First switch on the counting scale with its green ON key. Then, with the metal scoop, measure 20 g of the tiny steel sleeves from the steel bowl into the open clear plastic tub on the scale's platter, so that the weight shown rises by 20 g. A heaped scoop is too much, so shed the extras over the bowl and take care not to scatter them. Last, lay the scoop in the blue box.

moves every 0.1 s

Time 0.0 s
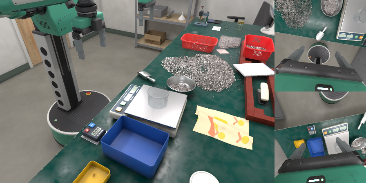C538 R461577407499600500548501588110e369533396 L514578500500600500452500412110e515534593

R499499502500500500495 L499499502
R501502502 L501499506
R503507503500501500481 L503499513
R507518506500502500500 L506499526
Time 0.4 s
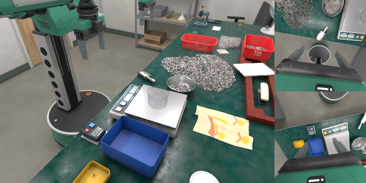C538 R462580407499600500549500587088e370534396 L514578503500600501452501412110e515534595

R512529508500504500479 L509499540
R517539510500505500500 L512499549
R520546512500505500478 L513500553
R521550512500506499500e524516502 L514500554
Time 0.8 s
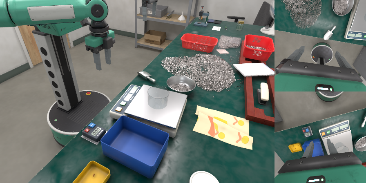C538 R468594411499600500554501584047e376539396 L519578521500600500452500412110e516536613

R521551511500506499480e524516503 L514499553
R520551511499506499500e526518504 L513499553
R519552511500506499484e526520505 L512499554
R518551510500505499500 L513499554
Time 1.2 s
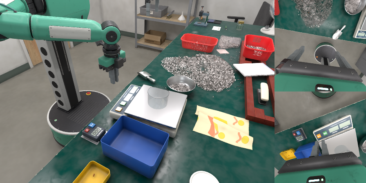C538 R477616415499600500561500579010e386546397 L524578543500600500452500412110e512538634

R517550509500505499496 L513499553e484505544
R514546508500504499500 L513499553
R510542506500503500495 L513499553
R506537504500502500500 L512500552
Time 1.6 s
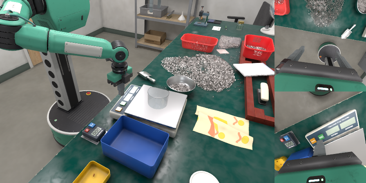C538 R483638419499600500566500575000e395555400 L531578568500600500452500412110e504541653

R504533502 L512499550
R501525500499501499500 L510499541
R500516500 L506499528
R499508500 L502499514
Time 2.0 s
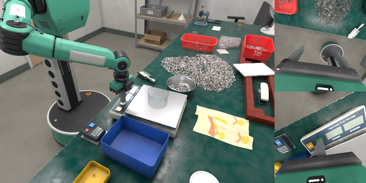C538 R484648419500600500567501575000e398560402 L534578583500600500452500412110e496544665

L500499505
hold
hold
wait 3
R498498499 L498498499
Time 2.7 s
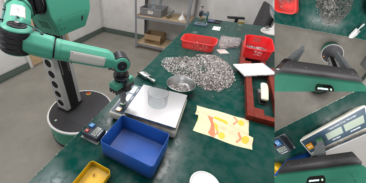C538 R484648419500600500567500575000e398561402 L535578584500600501452500412110e495544665

hold
L498498500
hold
hold
R499500500
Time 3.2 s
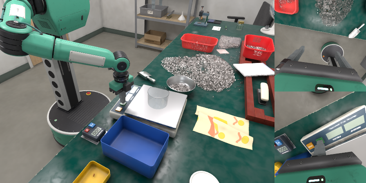C538 R484648419500600500567500575000e398561401 L534578584500600501452500412110e495544665

R498502500
R498504500
R499505500
R499505501
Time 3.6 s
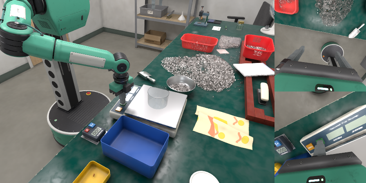C538 R484650419500600500567500575000e398561402 L534578584500600501452500412110e495544665

R499506501
R499506500
R499506500
R499499500
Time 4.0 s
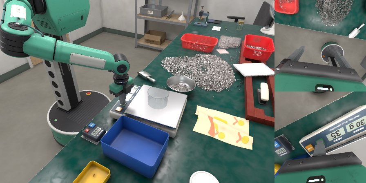C538 R484651419500600499567500575000e398562402 L534578584500600501452500412110e495544665

hold
hold
hold
hold
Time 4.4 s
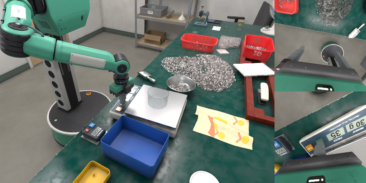C538 R484651419500600500567501575000e398562402 L534578584500600501452500412110e495544665

hold
R499490500
R499480500501500500520
R499473500
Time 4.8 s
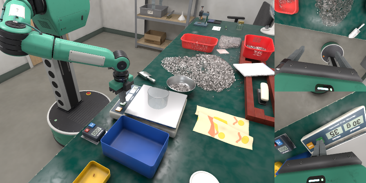C538 R484647419500600500567500575001e397561401 L535578584500600501452500412110e495544665

R498472500
R499481500
R499493500
R499499500
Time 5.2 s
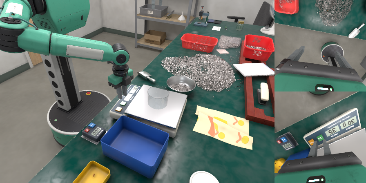C538 R484640419500600500567500575020e396557401 L534578584500600501452500412110e495544665

hold
hold
hold
R502498505
R507498512500501501505
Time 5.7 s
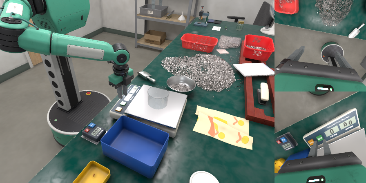C538 R484640420500600500567500575020e396557401 L534578584500600501452500412110e495544665

R515496525501503502500
R522495536503504502509
R529494545503504503500
R532495550504505503504e545502526
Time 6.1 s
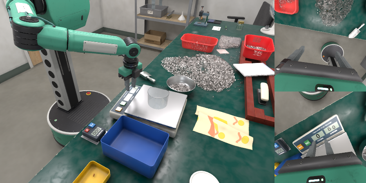C538 R495638436495600504571500571034e408558406 L534578584500600501452501412110e495544665

R533496553504505503500
R533498553504505503504
R533502553504505503500
R533506552504506503503
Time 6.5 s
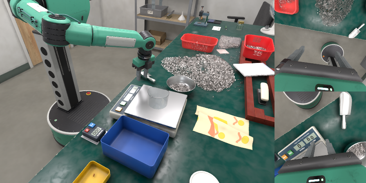C538 R509638458491599510576500565041e426560420 L535578584500600501452500412110e495545665

R533511551504506503500
R531516550504505503500
R527521544504504502500
R522522535503503501500
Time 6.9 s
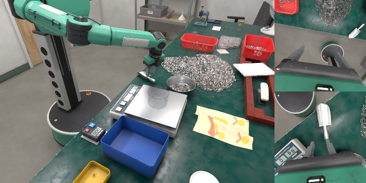C538 R522646478487598516581501559041e441568439 L535578584500600501452500412110e495545665

R514518523502503500500
R508512513501502500500
R503506504
hold
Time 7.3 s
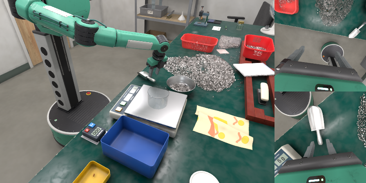C538 R525651484487598518582501557041e445572448 L535578584500600501452500412110e496545665

hold
R498499500
R498499500
R498503499
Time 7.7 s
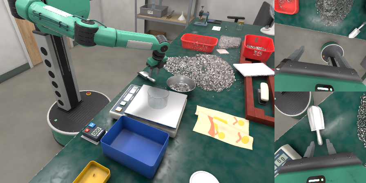C538 R525651484487598518582500557041e445572448 L535578584500600501452500412110e495545665

R498508498
R497516497501501500500
R497521497501502500500
R498522497
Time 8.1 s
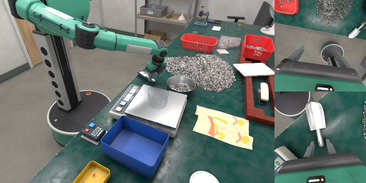C538 R525658483487597519583500556041e445576449 L535578584500600501452500412110e495545665

R498520499
R498515500
R498509500
R499503499
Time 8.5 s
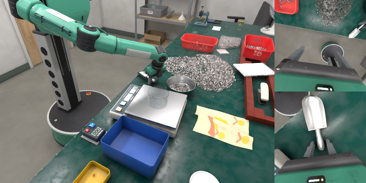C538 R524664483487597519583500556041e445580451 L535578584500600501452500412110e495545665

R499500499
hold
R499500500500500499497
hold
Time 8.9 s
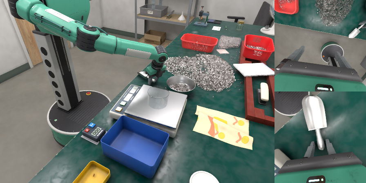C538 R524664482487597519583500556038e445580451 L534578584500600501452500412110e496545665

R499500500500500499497
hold
R499500500500500500497
hold
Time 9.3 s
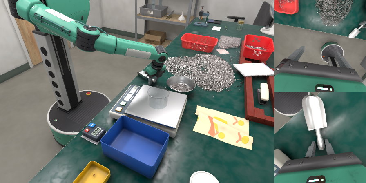C538 R524664482487597518583501556033e445580451 L534578584500600501452500412110e496545665

R499500500501500499497
hold
R499500500500500500497
R499500500500500500500
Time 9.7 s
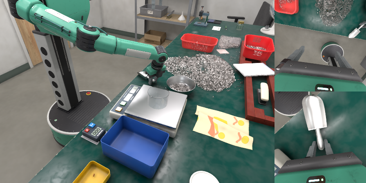C538 R524664482487597518583501556028e445580451 L534578584500600501452500412110e496545665

R499500501500500499497
hold
R499500501500500500497
R499500500501500500500
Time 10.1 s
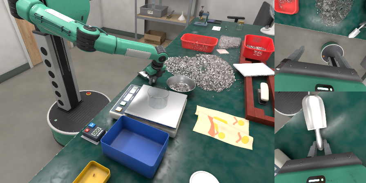C538 R524664482487597518583501556023e445580451 L534578584500600501452500412110e496545665

R499500500501500499497
hold
R499499501500500500497
R498496501
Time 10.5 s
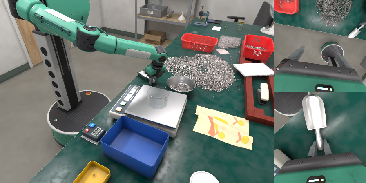C538 R524664482487597519583500556022e445580451 L535578584500600501452500412110e496545665

R498491503
R496483504
R494476506
R493472507
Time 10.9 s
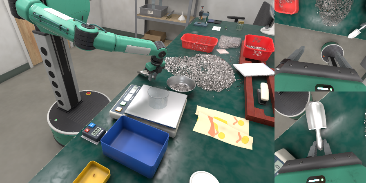C538 R523657485488597519583500556022e444577448 L535578584500600501452500412110e496545665

R493471509e500482493
R491473511
R490474513
R489476514
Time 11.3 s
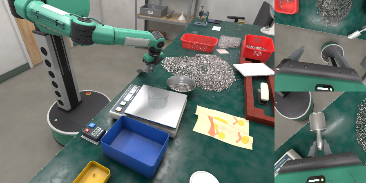C538 R520646489488597519583500556022e443569443 L535578584500600501452500412110e495544665

R490477512500500500497
R492483510500500500497
R495488507501500500497
hold
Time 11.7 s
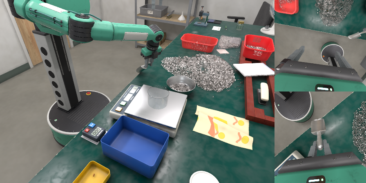C538 R517640493488597519583500556022e443565441 L534578584500600501452500412110e495544665

R498498500
R498499499
hold
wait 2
R499499500500500500490
